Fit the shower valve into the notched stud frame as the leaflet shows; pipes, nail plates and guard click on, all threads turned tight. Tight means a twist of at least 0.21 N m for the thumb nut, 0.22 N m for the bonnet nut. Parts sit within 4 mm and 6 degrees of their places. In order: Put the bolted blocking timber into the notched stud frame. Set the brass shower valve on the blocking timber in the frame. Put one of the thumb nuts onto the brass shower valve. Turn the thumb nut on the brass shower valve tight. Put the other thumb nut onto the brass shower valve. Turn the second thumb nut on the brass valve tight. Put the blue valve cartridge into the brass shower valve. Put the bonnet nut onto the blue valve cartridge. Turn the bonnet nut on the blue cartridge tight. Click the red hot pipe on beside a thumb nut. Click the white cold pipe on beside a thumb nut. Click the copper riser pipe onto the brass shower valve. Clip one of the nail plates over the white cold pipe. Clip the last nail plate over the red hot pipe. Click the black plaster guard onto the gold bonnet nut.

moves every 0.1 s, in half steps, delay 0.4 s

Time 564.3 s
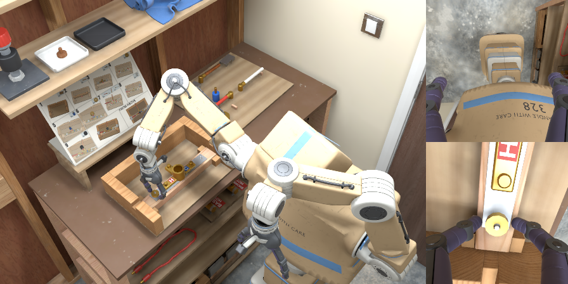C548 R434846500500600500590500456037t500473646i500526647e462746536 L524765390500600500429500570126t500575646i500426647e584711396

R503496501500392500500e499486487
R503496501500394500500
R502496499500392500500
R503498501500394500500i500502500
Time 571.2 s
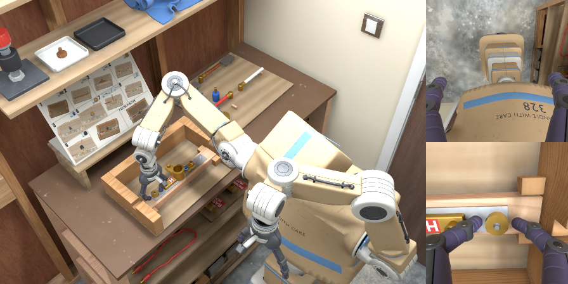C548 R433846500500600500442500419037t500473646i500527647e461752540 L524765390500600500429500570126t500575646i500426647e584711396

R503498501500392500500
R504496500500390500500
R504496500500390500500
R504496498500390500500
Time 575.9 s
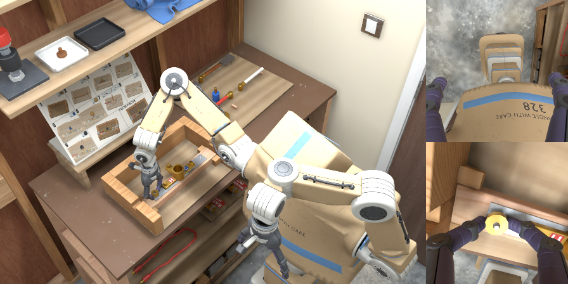C548 R433846500500600500560500580022t500480646i500519646e462742534 L524765390500600500429500570126t500575646i500426647e584710396

R503498501502604499500
R503496501502606499500
R503496501500606500500
R503498503501604502500
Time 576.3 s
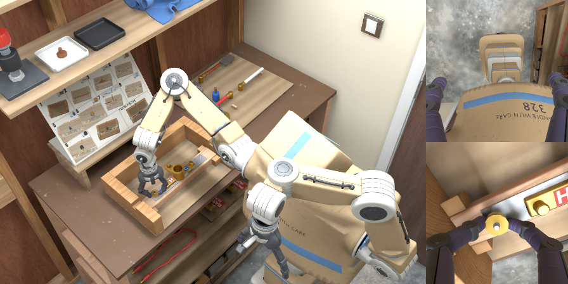C548 R433846500500600500599500515022t500480646i500519646e462745536 L524765390500600500429500570126t500575646i500426647e584710396

R505496502500604500500
R504496500500604500500
R504498500500604500500e496508502
R504496500500606500500
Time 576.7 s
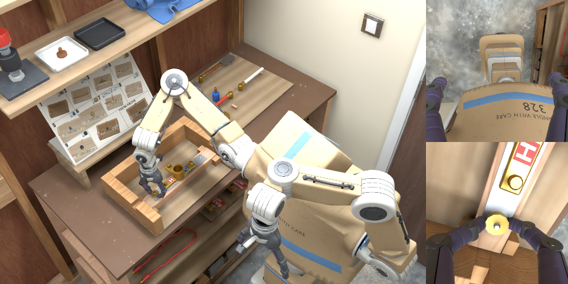C548 R433846500500600500581500441022t500480646i500519646e461748537 L524765390500600500429500570126t500575646i500426647e584710396

R504496500500606500500
R504498500500606500500
R504498500500606500500
R504496500500606500500
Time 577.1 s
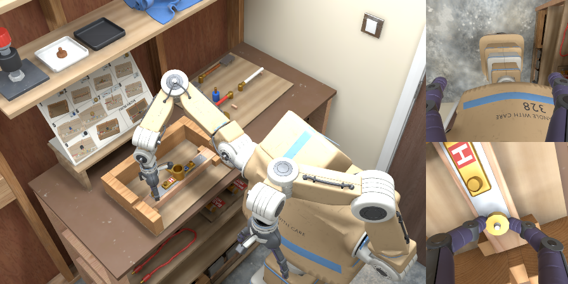C548 R433846500500600500519500402022t500481646i500519646e461749538 L524765390500600500429500570126t500575646i500426647e584710396

R504496500500604500500
R504498500500606500500
R504496500500608500500
R503496501500600500500
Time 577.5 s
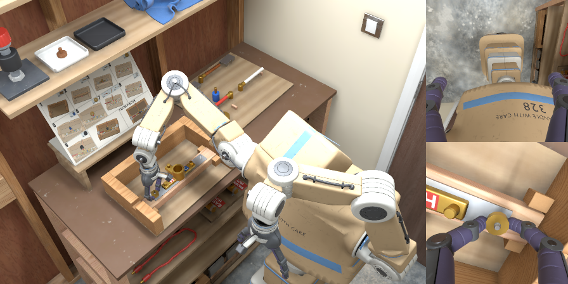C548 R433846500500600500444500417022t500481646i500519646e461752540 L524765390500600500429500570126t500575646i500426647e584710396

R503498501500562500500
hold
hold
hold
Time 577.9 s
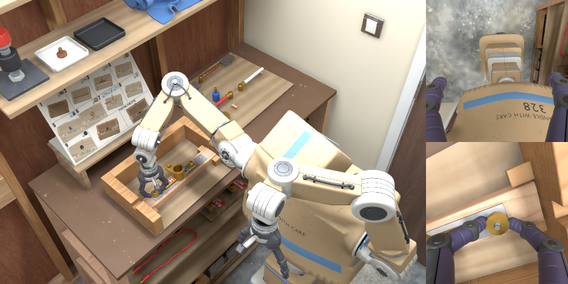C548 R433846500500600500402500479022t500481646i500520646e461754541 L524765390500600500429500570126t500575646i500426647e584710396

Rt500507498i500489497
Rt500501500i500499500
Rt500498500i500502500
Rt500496500i500504500
Rt500494500i500506500
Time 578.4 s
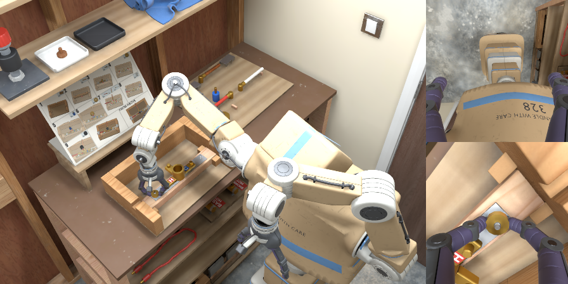C548 R433846500500600500400500497024t500480646i500520647e461755541 L524765390500600500429500570126t500575646i500426647e584710396

Rt500493500i500506500
Rt500494500i500507500
Rt500495500
R504498498500478500500i500504501
R502496499500436500500t500500499i500501500
R503496501500406500500t500508499i500489498e501484493
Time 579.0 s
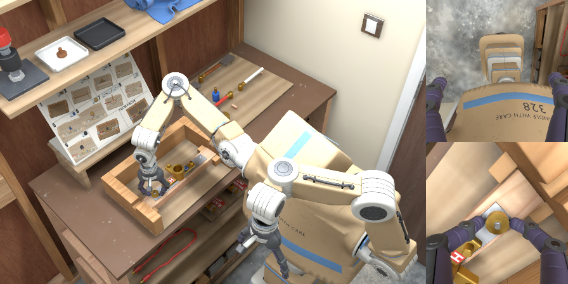C548 R433846500500600500400500497035t500473646i500525646e461755541 L524765390500600500429500570126t500575646i500426647e584710396

R503496501500396500500t500514497i500480495
R504498500500396500500t500514496i500479493
R504496500500394500500t500495502i500506502
R504496500500396500500t500492502i500508502
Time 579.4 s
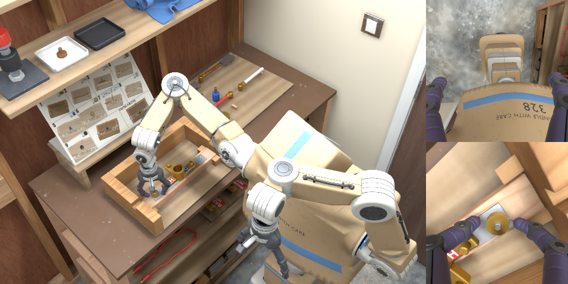C548 R433846500500600500405500467041t500471645i500529646e461753540 L524765390500600500429500570126t500575646i500426647e584711396

R504496500500394500500t500491502i500510502
R503496501500394500500t500497501i500505501
R503498501500394500500i500501500
R503498501500396500500t500501500i500498500
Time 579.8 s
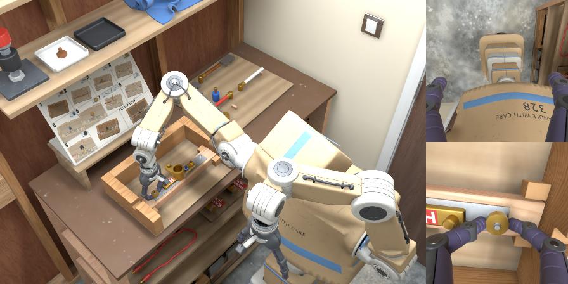C548 R433846500500600500454500411028t500477645i500522645e461751539 L524765390500600500429500570126t500575646i500426647e584711396

R504496498500394500500
R504496498500394500500
R503496501500394500500e500486491
R503496501500394500500
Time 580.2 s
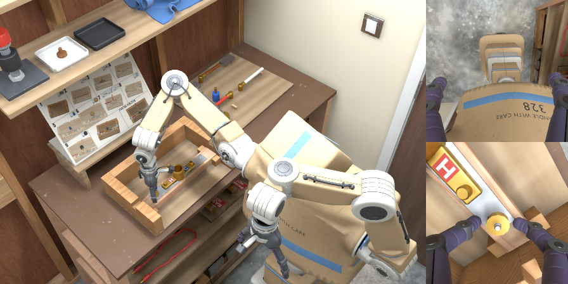C548 R433846500500600501530501404040t500472647i500528647e461749538 L524765390500600500429500570126t500575646i500426647e584711396

R503496501500394500500
R502498499500394500500
R502498499500396500500
R501496502500396500500
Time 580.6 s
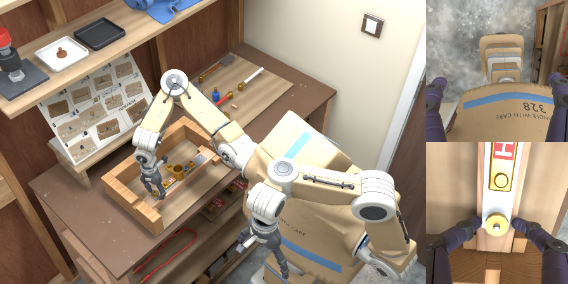C548 R433846500500600501588500452037t500472646i500526647e461746536 L524765390500600500429500570126t500575646i500426647e584711396

R501496506501394502500i500494499
R497496512501392502500i500491498e502484490
R498496510501392502500i500491498e501482488
R496496506501392502500i500492498e500486487
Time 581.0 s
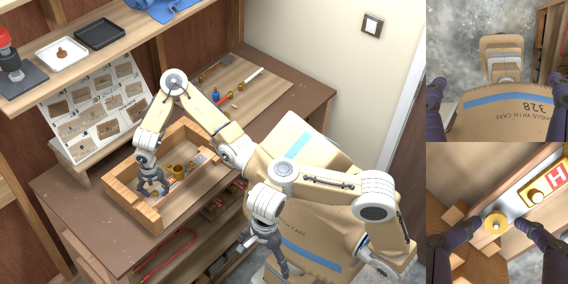C548 R434846499501600500596500527044t500472646i500533648e461745535 L524765390500600500429500570126t500575646i500426647e584711396

R497496503501394502500
R501496502500410500500i500499500
R504496498500438500500i500502501
R504496498500468500500i500504501
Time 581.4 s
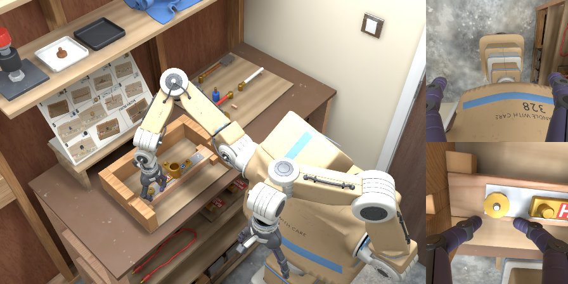C548 R434846500500600500550500587037t500472646i500526646e462741533 L524765391500600500429500570126t500575646i500426647e583711396

R504496498500486500500
R503498501
hold
hold
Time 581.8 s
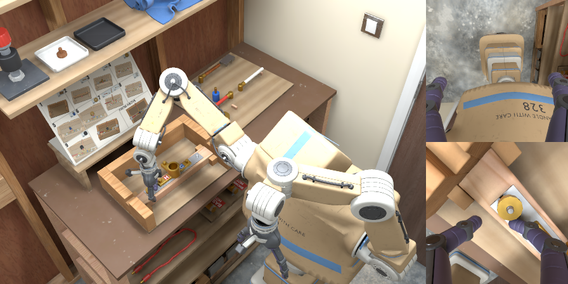C548 R433846500500600501496499600034t500472646i500523646e462740531 L524765390500600500429500570126t500575646i500426647e584711396

Rt500505500i500496501
hold
Rt500505500i500496500
Rt500505500i500494500
Rt500505500i500494500
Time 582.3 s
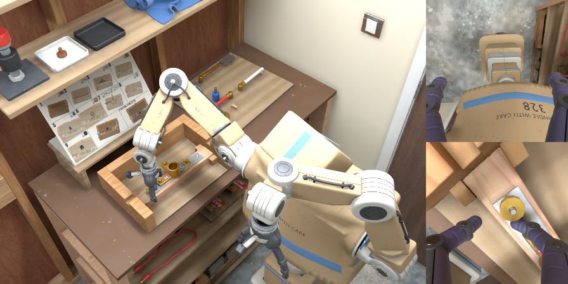C548 R433846500500600501492499600036t500473646i500525646e462740531 L524765390500600500429500570126t500575646i500426647e584711396

Rt500505500
Rt500505500i500495500
Rt500505500i500494500
Rt500505500i500494500
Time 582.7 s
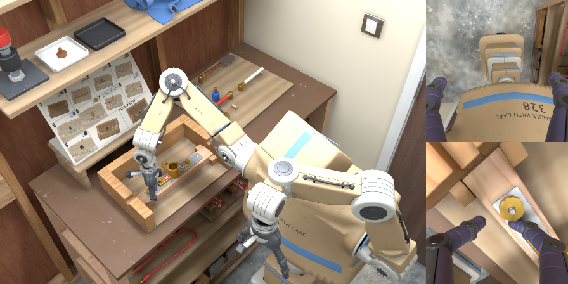C548 R433846500500600501493499600025t500479646i500521647e462740531 L524765390500600500429500570126t500575646i500426647e584711396

Rt500505500i500494500
Rt500505500i500494500
Rt500505500i500494500
Rt500505500i500494500
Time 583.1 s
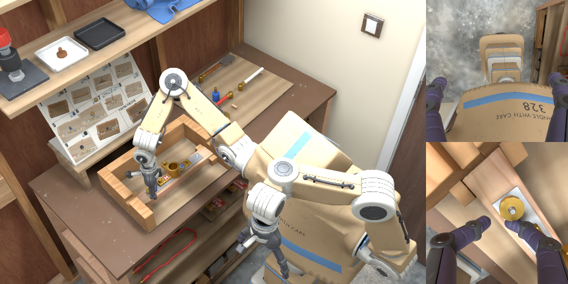C548 R433846500500600501493499600014t500486646i500516647e462740531 L524765390500600500429500570126t500575646i500426647e584711396

Rt500505500i500494500
R504498498498524501500t500503500i500494500
R504498498498568501500t500503499i500495498
R502500499500600500500t500505498i500493497
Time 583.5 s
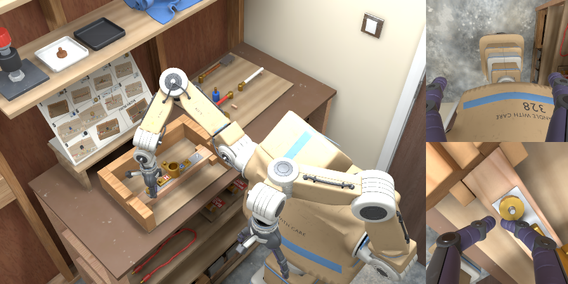C548 R433846500500600501493499600003t500492646i500511647e462740531 L524765390500600500429500570126t500575646i500426647e584711396

R503498501500612500500t500504498
R503496501500610500500t500505498
R504496500500610500500t500504498
R504498500500612500500e495510504
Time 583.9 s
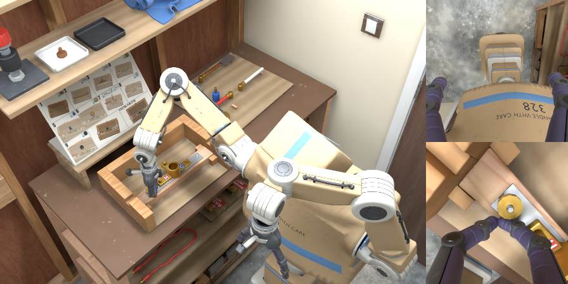C548 R433846500500600500524500597000t500494647i500507647e462742533 L524765390500600500429500570126t500575646i500426647e584711396

R504498498501610502500
R503498501500610500500
R503496501500612500500t500503498
R502498505502614499500
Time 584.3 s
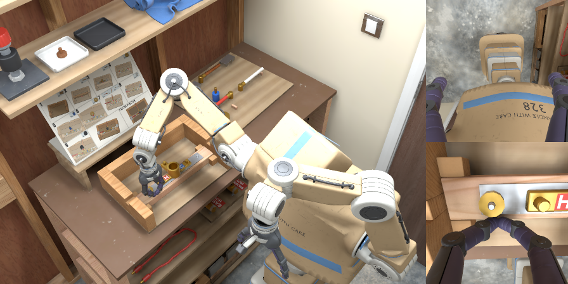C548 R433846500500600500587500549000t500495646i500507647e462744535 L524765390500600500429500570126t500575646i500426647e584711396

R501498506502614499500t500504498i500491496
R501498506502610499500t500508496i500484492
R500498504501612502500t500511493i500478488
R502500504501612502500t500508495i500483491
